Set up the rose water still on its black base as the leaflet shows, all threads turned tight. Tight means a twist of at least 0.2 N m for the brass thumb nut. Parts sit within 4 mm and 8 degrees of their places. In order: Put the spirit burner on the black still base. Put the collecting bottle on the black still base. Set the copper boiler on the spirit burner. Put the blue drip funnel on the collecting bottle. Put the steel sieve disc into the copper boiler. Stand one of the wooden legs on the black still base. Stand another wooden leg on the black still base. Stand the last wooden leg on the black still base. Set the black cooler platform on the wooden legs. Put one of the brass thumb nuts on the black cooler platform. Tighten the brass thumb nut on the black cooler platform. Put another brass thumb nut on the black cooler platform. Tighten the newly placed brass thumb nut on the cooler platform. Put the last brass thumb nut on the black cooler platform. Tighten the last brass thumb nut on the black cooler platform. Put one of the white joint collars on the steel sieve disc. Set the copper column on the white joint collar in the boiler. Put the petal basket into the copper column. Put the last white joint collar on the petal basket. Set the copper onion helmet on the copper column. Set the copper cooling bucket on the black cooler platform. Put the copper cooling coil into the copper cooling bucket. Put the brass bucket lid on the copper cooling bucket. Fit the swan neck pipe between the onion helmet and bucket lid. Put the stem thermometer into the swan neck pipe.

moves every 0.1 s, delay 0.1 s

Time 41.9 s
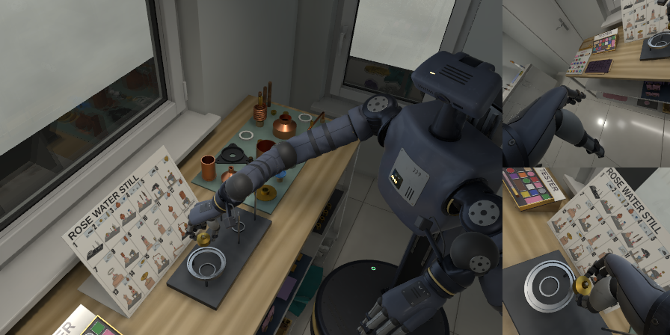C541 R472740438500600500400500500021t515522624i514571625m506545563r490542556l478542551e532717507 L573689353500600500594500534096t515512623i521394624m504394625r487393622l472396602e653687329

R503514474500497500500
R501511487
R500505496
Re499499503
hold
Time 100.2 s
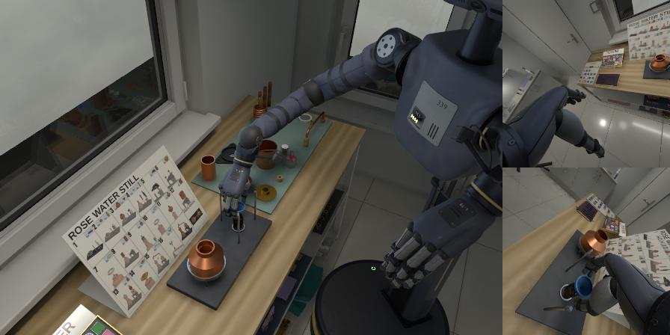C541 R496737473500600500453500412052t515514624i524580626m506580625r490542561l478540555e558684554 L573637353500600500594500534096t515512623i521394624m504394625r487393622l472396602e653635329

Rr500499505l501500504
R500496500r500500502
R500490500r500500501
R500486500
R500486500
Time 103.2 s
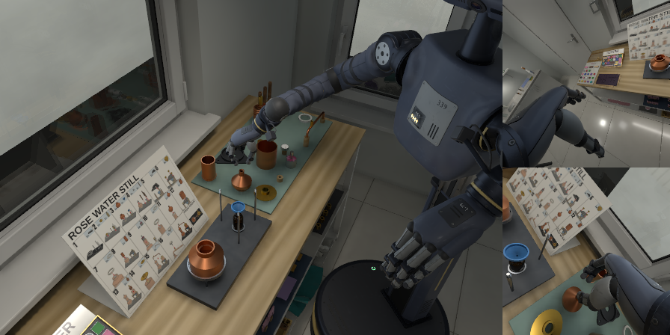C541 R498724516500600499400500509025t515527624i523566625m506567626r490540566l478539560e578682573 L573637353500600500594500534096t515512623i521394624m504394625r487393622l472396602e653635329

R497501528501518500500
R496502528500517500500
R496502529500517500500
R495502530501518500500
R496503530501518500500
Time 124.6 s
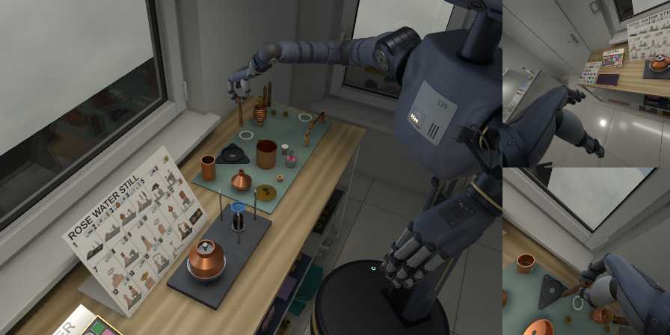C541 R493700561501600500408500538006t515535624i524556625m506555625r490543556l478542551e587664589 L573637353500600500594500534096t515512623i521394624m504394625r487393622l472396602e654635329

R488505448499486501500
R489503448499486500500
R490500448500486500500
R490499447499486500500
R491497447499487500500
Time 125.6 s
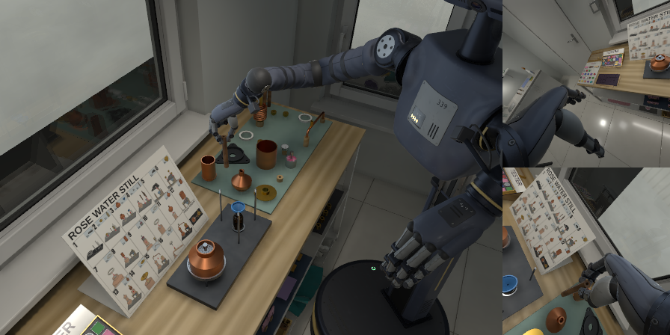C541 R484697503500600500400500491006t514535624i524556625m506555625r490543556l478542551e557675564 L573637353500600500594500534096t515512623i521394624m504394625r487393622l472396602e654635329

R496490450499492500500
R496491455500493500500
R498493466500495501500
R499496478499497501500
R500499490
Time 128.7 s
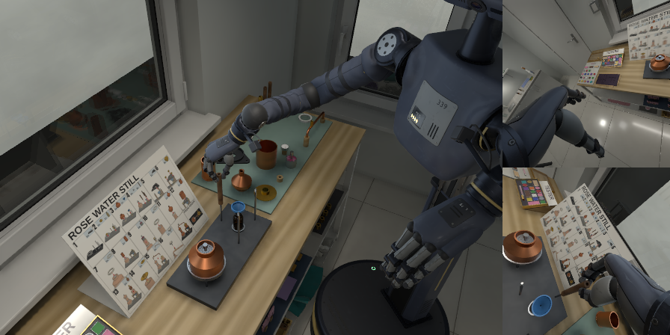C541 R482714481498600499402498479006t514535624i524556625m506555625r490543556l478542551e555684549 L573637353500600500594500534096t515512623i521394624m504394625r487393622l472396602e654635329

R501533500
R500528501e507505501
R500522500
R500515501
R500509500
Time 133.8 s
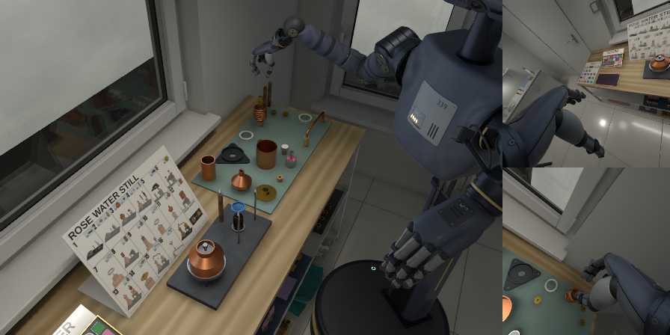C541 R516691604500600500414500551027t515526624i524568625m507568625r490540566l478539559e609677583 L573637353500600500594500534096t515512623i521394624m504394625r487393622l472396602e653635329

R506515552500504500500
R505517551501504500500
R505520550501504500500
R505524548501504500500
R504529544501504500500
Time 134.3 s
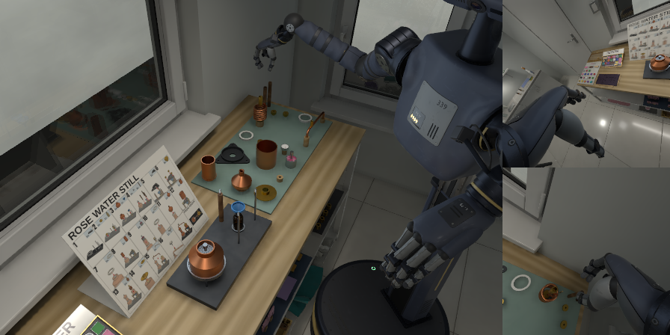C541 R520702632500600499418500558027t515526624i524568625m507568625r490540566l478539559e608675584 L573637353500600500594500534096t515512623i521394624m504394625r487393622l472396602e653635329

R503535539501503500500
R502541529501503500500
R501542520
R501534510501501501500
R500523503501501501500
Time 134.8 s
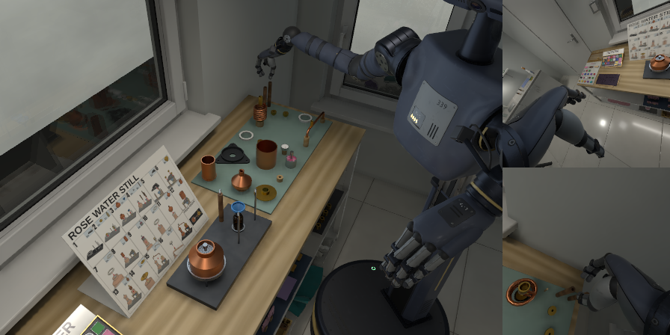C541 R521722647500600500421500561027t515526624i524568625m507568625r490540566l478539559e602677583 L573637353500600500594500534096t515512623i521394624m504394625r487393622l472396602e653635329

R500512500
R499504499
hold
hold
hold
hold
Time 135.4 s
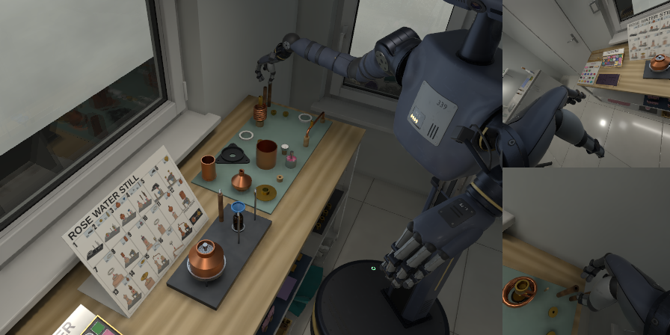C541 R521725647500600500421500562027t515526624i524568625m507568625r490540566l478539559e602678582 L573637353500600500594500534096t515512623i521394624m504394625r487393622l472396602e653635329

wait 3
R500507500
R500514499
R500519499
R499520499
R499517500
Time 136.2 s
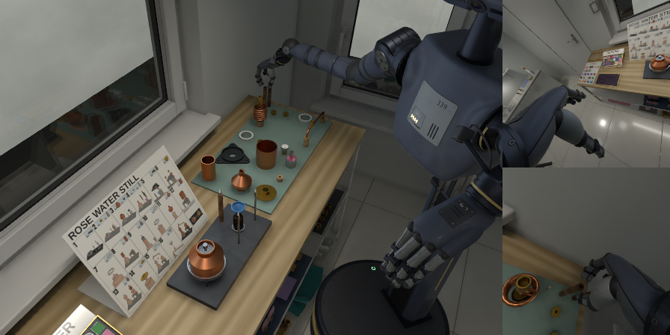C541 R521733647500600500421500562027t515526624i524568625m507568625r490540566l478539559e600680580 L573637353500600500594500534096t515512623i521394624m504394625r487393622l472396602e653635329

R500511500
R500505500
hold
hold
hold
Rt500505500i500495500m500495500
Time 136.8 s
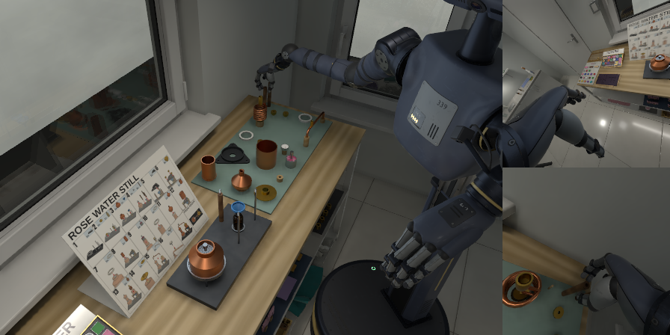C541 R521736647500600500421500562027t515526624i524568625m507568625r490540566l478539559e599680580 L573637353500600500594500534096t515512623i521394624m504394625r487393622l472396602e653635329

hold
Rt500505500i500495500m500494500
Rt500504500i500495500m500494500
Rt500504500i500495500m500494500
Rt500504500i500494500m500494500
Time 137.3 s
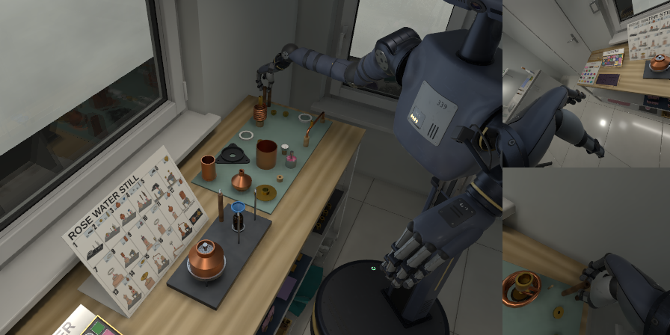C541 R521736647500600500421500562012t515533624i524560626m507559626r490540566l478539559e599680580 L573637353500600500594500534096t515512623i521394624m504394625r487393622l472396602e653635329

Rt500504500i500494500m500494500
Rt500503499i500498499m499498499
Rt501510497i499497498m499497498r500501498l501501499
Rt502516494i498495497m499495496r500500497l501500497
R500495500t502516494i498493497m500494496r500500497l501500497
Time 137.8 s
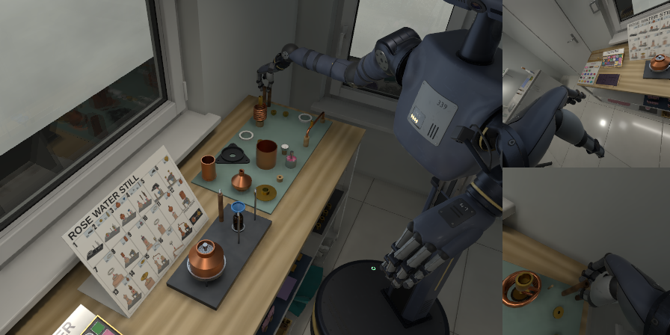C541 R521736647500600500421500562007t515534624i524558625m506556625r490540565l479539559e599680580 L573637353500600500594500534096t515512623i521394624m504394625r487393622l472396602e653635329

R500486500i498491497m500493497r500500497l501500497
R501475500t501513496r500500497
R501466499500499500500r500500497l500500498
R500457497499496499500r500500497l500500498
R500450494499493499500e509483512
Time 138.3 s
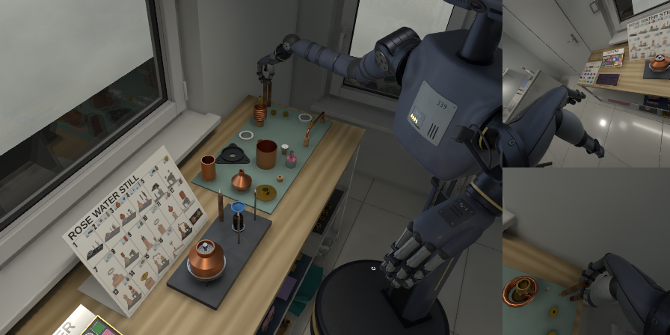C541 R521721646500600500420500560006t515535624i523558625m506555625r490540560l479539554e603677583 L573637353500600500594500534096t515512623i521394624m504394625r487393622l472396602e653635329

R500450486500490500500t501515495r500501498l500501498e512485510
R500454476500489500500
R501461465500489500500
R502471456499488500500r500501498l500501499
R502482450499487499500
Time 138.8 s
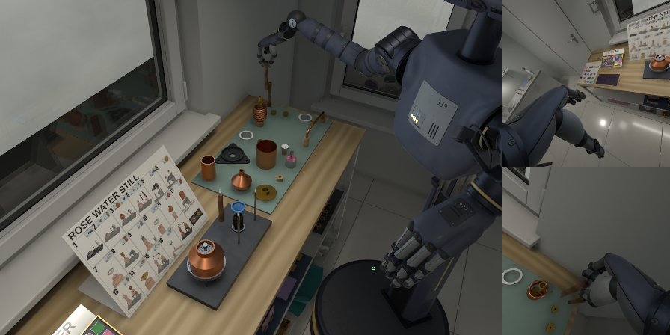C541 R521698631499600501409499542006t515535624i523558625m506555625r490541557l479540552e610673585 L573637353500600500594500534096t515512623i521394624m504394625r487393622l472396602e653635329

R502491448499487499500
R501497446499486500500r499502499l500501499
R501501445499486500500
R500502445499486500500
R498502445499486500500e507504496
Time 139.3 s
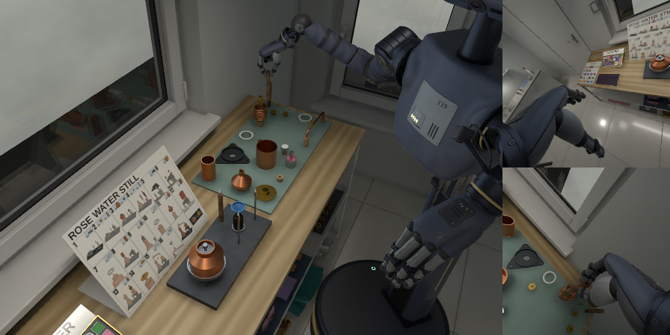C541 R522695601500600501402500518006t515535624i523558625m506555625r490543556l478542551e616678581 L573637353500600500594500534096t515512623i521394624m504394625r487393622l472396602e653635329

R497501445499485500500
R496500445499485500500
R494499445499486500500
R492498446499486500500
R491498446499486500500
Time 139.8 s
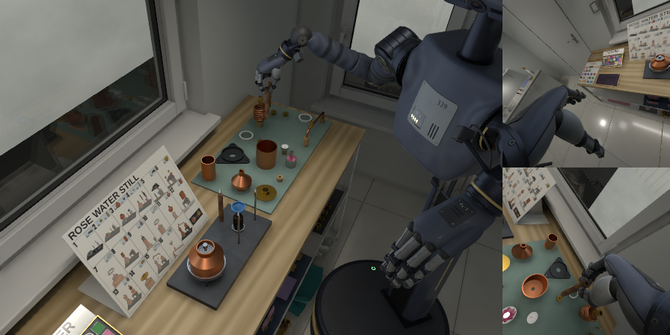C541 R519695571500600500400500490006t515535624i523558625m506555625r490543556l478542551e615679581 L573637353500600500594500534096t515512623i521394624m504394625r487393622l472396602e653635329

R490497446499486500500
R489496447499486500500
R488495448500486500500
R488496448500487500500
R488496447499487500500
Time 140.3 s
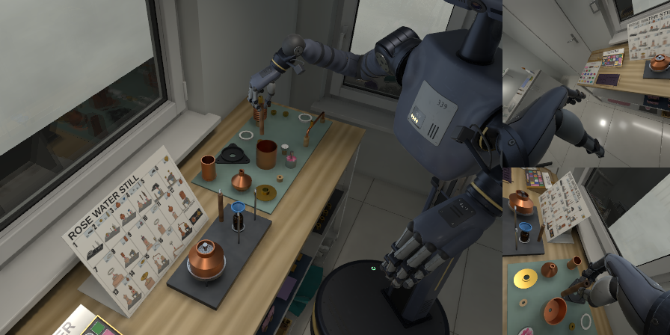C541 R513693542500600501407500464006t515535624i523558625m506555625r490543556l478542551e600675584 L573637353500600500594500534096t515512623i521394624m504394625r487393622l472396602e653635329

R488496446499487500500
R488496447499488500500
R488497447499488501500
R489497447499488501500
R489498447499489500500e457507476
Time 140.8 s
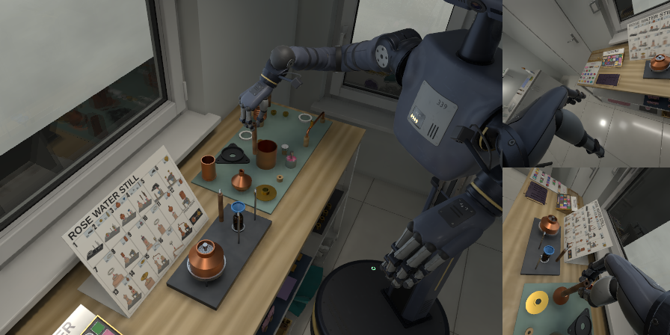C541 R507691512500600501418501443006t515535624i523558625m506555625r490543556l478542551e576668583 L573637353500600500594500534096t515512623i521394624m504394625r487393622l472396602e653635329

R489498447499490500500e460518466
R489498446499490501500
R490498446499490501500
R490499446499491500500
R491500446499492500500
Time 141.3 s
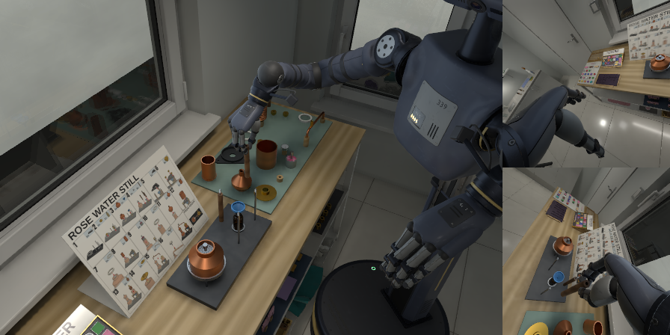C541 R501691483500600500430501429006t515535624i523558625m506555625r490543556l478542551e556676561 L573637353500600500594500534096t515512623i521394624m504394625r487393622l472396602e653635329

R491501447499493500500
R491502450500494501500
R493503460500495501500
R496504472499497501500
R498504485
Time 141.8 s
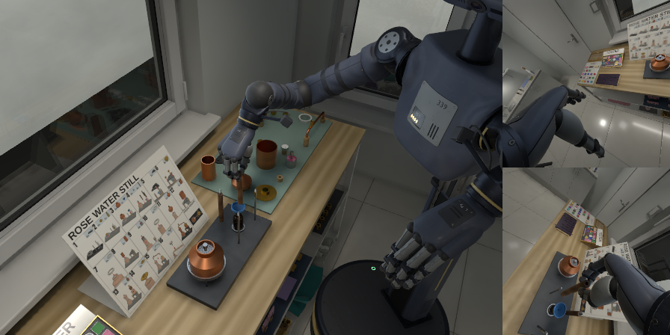C541 R496692458500600500438500422006t515535624i523558625m506555625r490543556l478542551e545679540 L573637352500600500594500534096t515512623i521394624m504394625r487393622l472396602e653635329

R499502495499499500500
hold
hold
hold
Rt500514495m500494497
hold
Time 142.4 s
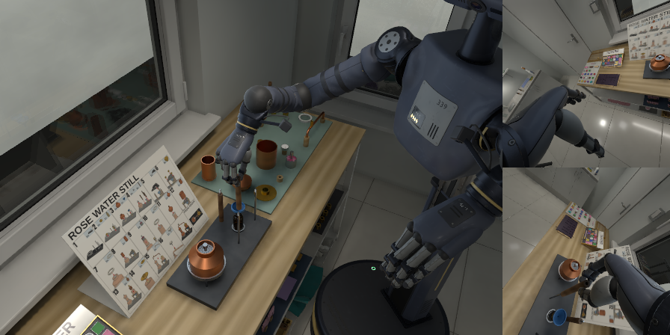C541 R496693457500600500439500421006t515535624i523558625m506555625r490543556l478542551e545680539 L573637353500600500594500534096t515512623i521394624m504394625r487393622l472396602e653635329

R501502501
R501504501499500501500
R500504501
R500504501499500501500
R500504500498500501500
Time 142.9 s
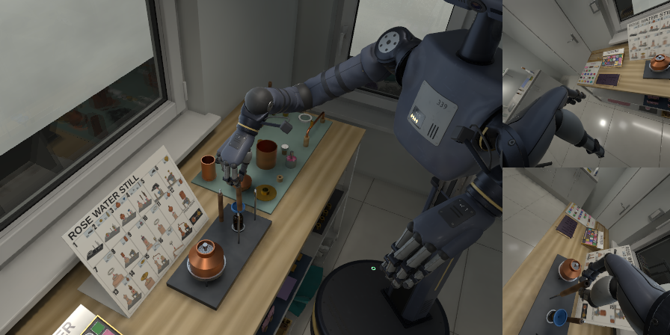C541 R496694457499600499439498421006t514535624i523558625m507555625r490543556l478542551e547681541 L573637353500600500594500534096t515512623i521394624m504394625r487393622l472396602e653635329

R500505500
R500505500
R500504500
R501504500
R501504500
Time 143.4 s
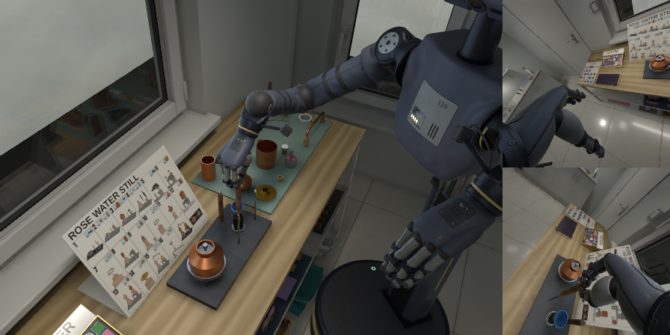C541 R496697457498600497439497421006t514535624i523558625m507555625r490543556l478542551e548682541 L573637353500600500594500534096t515512623i521394624m504394625r487393622l472396602e653635329

R500504500
R500505500
hold
hold
hold
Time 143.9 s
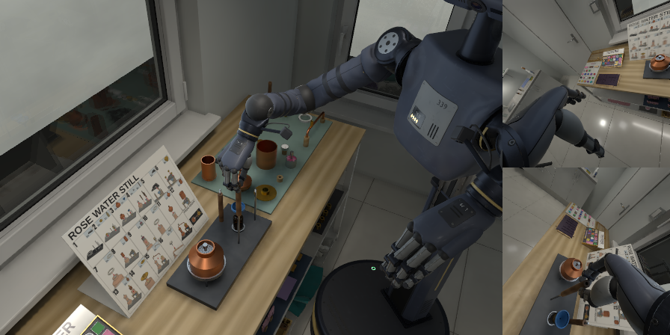C541 R496699457498600497439497421006t514535624i523557625m507555625r490543556l478542551e549682541 L573637353500600500594500534096t515512623i521394624m504394625r487393622l472396602e653635329

R500509500
R500519501
R500527501
R500532500
R500535500
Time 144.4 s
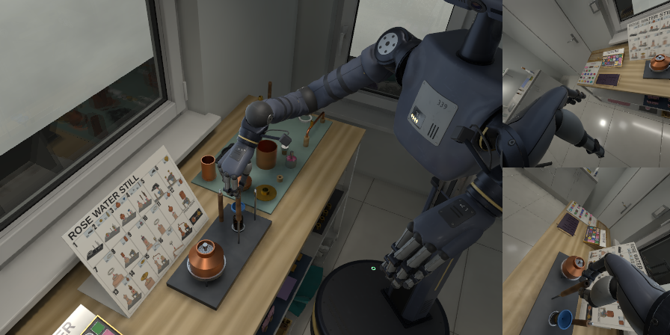C541 R496708457498600497439497421006t514535624i523557625m507555625r490543556l478542551e552686542 L573637353500600500594500534096t515512623i521394624m504394625r487393622l472396602e653635329

R500535500500501501500
R501534500t502514495
R500533501
R500529501
R500522500
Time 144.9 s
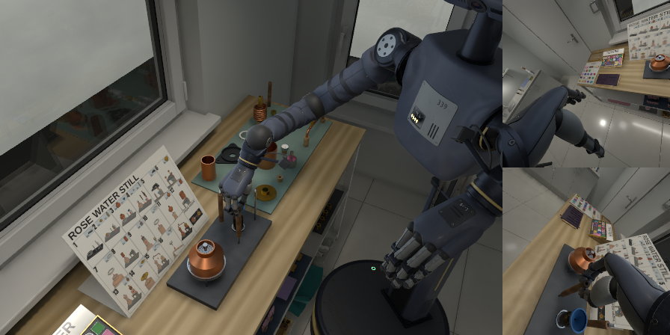C541 R496727457498600497438497422006t514535624i523557625m507555625r490543556l478542551e558691542 L573637353500600500594500534096t515512623i521394624m504394625r487393622l472396602e653635329

R500514500
R500509500
R500505500
hold
hold
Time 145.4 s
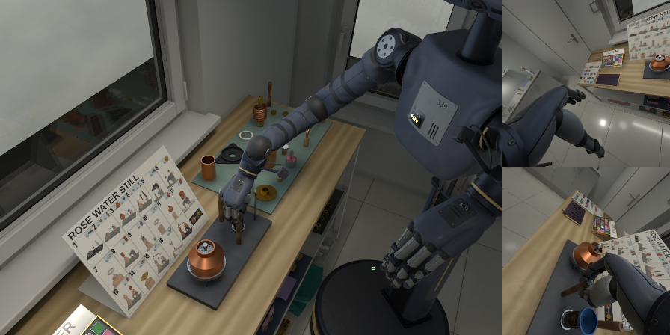C541 R496733457498600497438496422006t515535624i524557625m507555625r490543556l478542551e559692542 L573637353500600500594500534096t515512623i521394624m504394625r487393622l472396602e653635329

Rt501511497i499493498m499495498
Rt500504499i500498499m500498499
Rt500499500i500501500m500501500
Rt500498500i499502500m500502500
Rt500497500i499503500m500503500
Rt500496500i500504500m500504500
Rt501492500i500508500m500511500r500498504l501498504
